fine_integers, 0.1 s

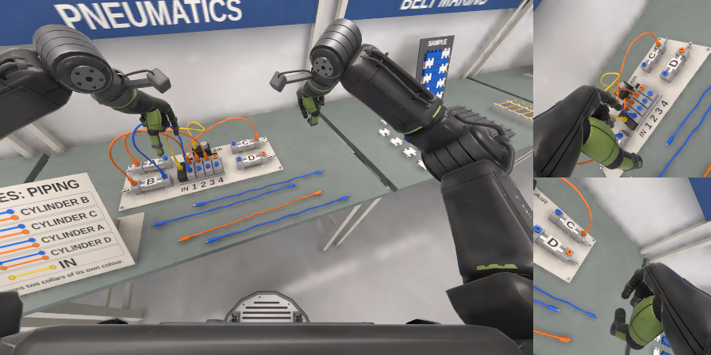R 558 -121 1151, 0 -23 -97, 97 22 -5, 7, tips 17 31 107, 18 63 108, 7 43 74, -10 40 66, -22 39 59. L 474 258 1149, -10 3 -99, -99 5 10, 53, tips 15 0 125, 15 -92 125, 7 -44 74, -10 -40 66, -22 -39 60. Base. Head 0 50. Camera 101 1 1443, 64 0 -77, 0 -100 0
55794,-12087,115120,18601,23378,-2684,699,1736,3114,10661,1782,6279,10791,663,4348,7441,-976,3997,6587,-2165,3870,5907,47395,25807,114903,21229,-22339,-1377,5301,1481,8,12467,1501,-9214,12520,662,-4372,7400,-996,-4007,6616,-2153,-3886,5954,0,0,0,8,8718

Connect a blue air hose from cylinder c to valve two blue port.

57677,-14843,112150,17624,23132,-3436,705,1708,3066,10704,1790,6285,10771,658,4375,7391,-980,3989,6587,-2136,3905,5866,47102,25416,111902,22545,-22149,-3191,3855,1481,-992,11467,1501,-7914,10920,664,-4373,7411,-980,-4082,6585,-2089,-3867,5917,23,16,1,10,8719
